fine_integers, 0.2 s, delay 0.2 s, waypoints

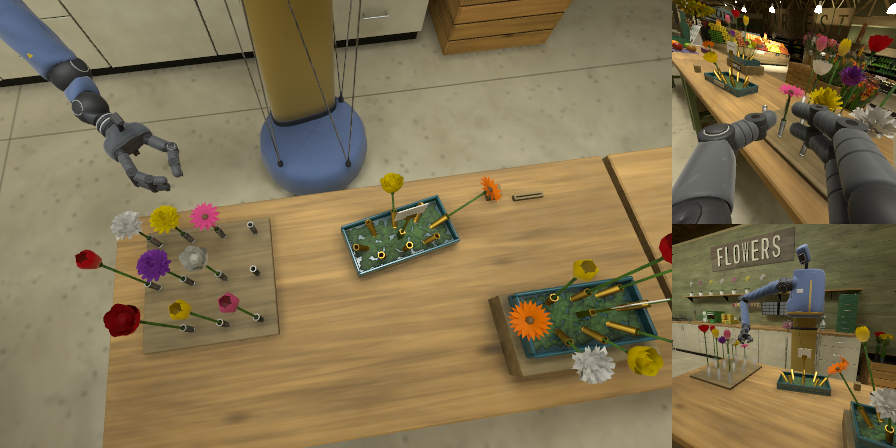R 520 -468 948, 85 52 -14, 53 -83 14, 17, tips 0 -21 177, 15 19 178, -15 19 178. Base. Camera 1036 -212 1711, -33 10 -94, 32 95 -1
51961,-46819,94780,-20593,-7448,-18689,1728,0,-2072,17689,1517,1907,17841,-1517,1906,17842,0,0,0

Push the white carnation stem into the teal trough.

55788,-59133,90703,-19537,-6130,-18271,1769,0,-2081,17688,1517,1952,17839,-1517,1950,17839,-28,-55,-1
